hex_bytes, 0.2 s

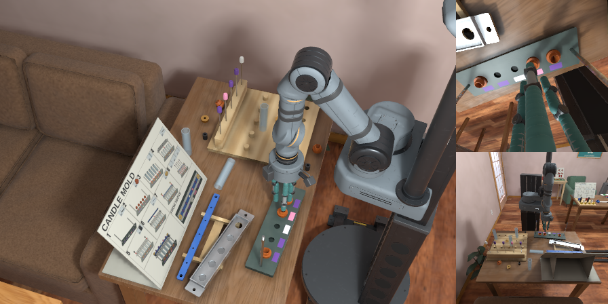R 160 1408 932, 2 100 -9, 1 9 100, 32. Base. Camera 1498, -1 78 62, 100 1 0

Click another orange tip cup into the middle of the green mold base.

80080A76E800800800BF7800800800
